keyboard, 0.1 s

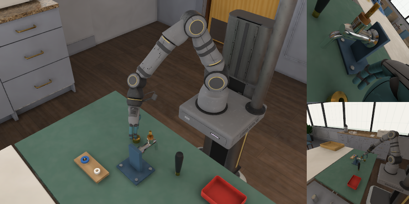R -73 844 817, 0 100 0, -19 0 -98, 45, tips 12 10 105, 20 68 105, 5 68 105. Base. Camera 899, 0 64 77, 100 0 0

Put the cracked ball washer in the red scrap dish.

> d4 r25 s6 e5
